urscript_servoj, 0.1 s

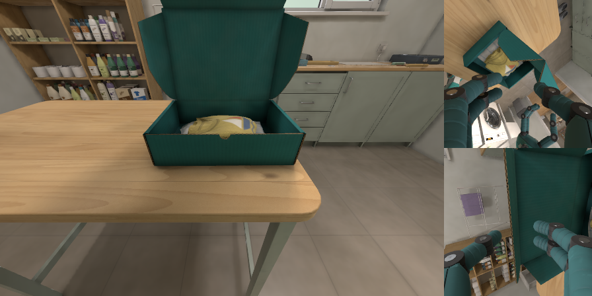R joints 114 46 -78 113 -135 88 95, 565 -20 339, 88 1 -47, -47 0 -88, 43, tips 0 -31 145, 12 29 147, -12 29 147. L joints 99 63 -56 62 -61 90 -13, 593 213 348, 12 -57 -81, 72 -51 47, 42, tips 0 30 145, 12 -29 147, -12 -29 147. Torso joints 469. Base. Head 0 34. Camera 196 0 217, 82 0 -57, 0 -100 0
servoj([1.9886, 0.7959, -1.3647, 1.9795, -2.3503, 1.5417, 1.6644]) # right
rq_move(169) # right
set_thumb([0.000, -0.031, 0.145]) # right
set_index([0.012, 0.029, 0.147]) # right
set_middle([-0.012, 0.029, 0.147]) # right
servoj([1.7294, 1.0952, -0.9829, 1.0738, -1.0688, 1.5697, -0.2330]) # left
rq_move(170) # left
set_thumb([0.000, 0.030, 0.145]) # left
set_index([0.012, -0.029, 0.147]) # left
set_middle([-0.012, -0.029, 0.147]) # left
set_torso([0.469])
set_base([0.000, 0.000, 0.0000])
set_head([-0.0014, 0.6018])

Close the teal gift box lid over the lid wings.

servoj([2.0062, 0.8200, -1.3270, 1.9903, -2.2603, 1.5567, 1.6340]) # right
rq_move(168) # right
set_middle([-0.012, 0.028, 0.147]) # right
